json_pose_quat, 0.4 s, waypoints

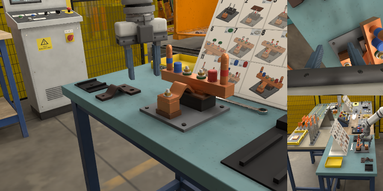R 520 -269 942, 1 -1 -100, 98 -18 1, 52. Base. Camera 253 -817 1120, 40 84 -36, 89 -45 -6
{"arm": {"position": [0.520, -0.269, 0.942], "rotation": [0.006, 0.769, 0.640, 0.001], "gripper": 0.052}, "base": [0.000, 0.000, 0.000]}

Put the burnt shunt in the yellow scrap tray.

{"arm": {"position": [0.508, -0.201, 0.935], "rotation": [0.003, 0.402, 0.916, -0.001], "gripper": 0.058}}
